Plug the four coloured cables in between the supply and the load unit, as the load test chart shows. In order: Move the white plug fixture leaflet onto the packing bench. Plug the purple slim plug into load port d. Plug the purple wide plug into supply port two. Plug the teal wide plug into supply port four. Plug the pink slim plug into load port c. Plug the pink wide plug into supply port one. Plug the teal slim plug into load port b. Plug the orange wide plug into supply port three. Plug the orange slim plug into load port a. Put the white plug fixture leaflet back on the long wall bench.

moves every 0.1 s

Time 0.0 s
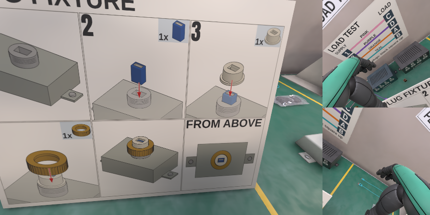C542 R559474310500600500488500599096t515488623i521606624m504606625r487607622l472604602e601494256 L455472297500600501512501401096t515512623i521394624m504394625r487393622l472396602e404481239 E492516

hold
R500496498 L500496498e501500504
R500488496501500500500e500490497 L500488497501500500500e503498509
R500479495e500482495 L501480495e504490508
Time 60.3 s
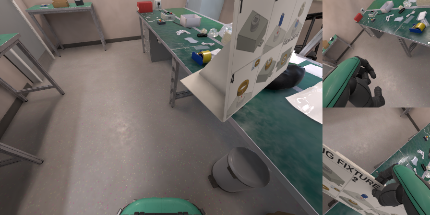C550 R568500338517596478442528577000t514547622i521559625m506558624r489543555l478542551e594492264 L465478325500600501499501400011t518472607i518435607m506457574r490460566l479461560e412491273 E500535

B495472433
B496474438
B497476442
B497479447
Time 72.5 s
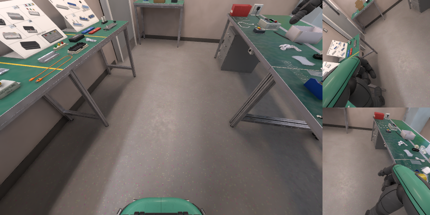C550 R580514336466590527563500578071t515488623i515606624m506543574r490540566l478539559e620511238 L465478325500600501499501400011t518472607i518435607m506457574r490460566l479461560e412491273 E500535

B507541585
B507540582
B507538579
B507536576
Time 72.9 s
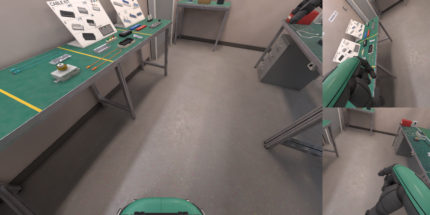C550 R581513336466590527563500578071t515488623i515606624m506543574r490540566l478539559e620511238 L465478325500600501499501400011t518472607i518435607m506457574r490460566l479461560e412491273 E500535

B506534572
B506533567
B506530563
B506528558
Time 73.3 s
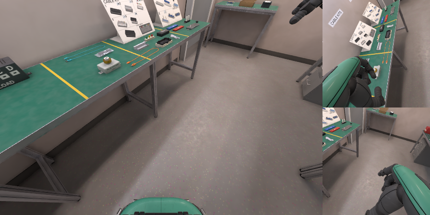C550 R581513336466590527563500578071t515488623i515606624m506543574r490540566l478539559e620511238 L465478325500600501499501400011t518472607i518435607m506457574r490460566l479461560e412491273 E500535

B505525552
B504522546
B504518540
B504516533
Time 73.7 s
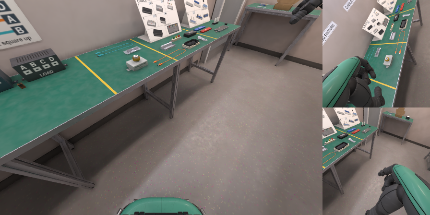C550 R581513336466590527563500578071t515488623i515606624m506543574r490540566l478539559e620511238 L465478325500600501499501400011t518472607i518435607m506457574r490460566l479461560e412491273 E500535

B503513526
B502509519
B501505512
hold
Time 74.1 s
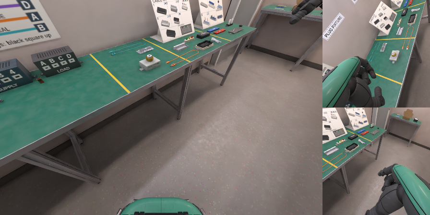C550 R581513336467590527563500578071t515488623i515606624m506543574r490540566l478539559e620511238 L465478325500600501499501400011t518472607i518435607m506457574r490460566l479461560e413491273 E500535

B502501504
B507501508
B512502515
B516503522
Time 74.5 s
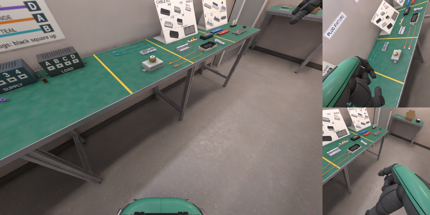C550 R581513336466590528563500578071t515488623i515606624m506543574r490540566l478539559e620511239 L465478325500600501499501400011t518472607i518435607m506457574r490460566l479461560e412491274 E500535

B520505528
B525505533
B529506538
B532507543
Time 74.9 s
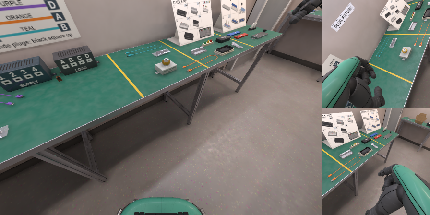C550 R580513336466590527563500578071t515488623i515606624m506543574r490540566l478539559e620511239 L465478325500600501499501400011t518472607i518435607m506457574r490460566l479461560e412491274 E500535

B534508547
B537508551
B539509554
B540509555
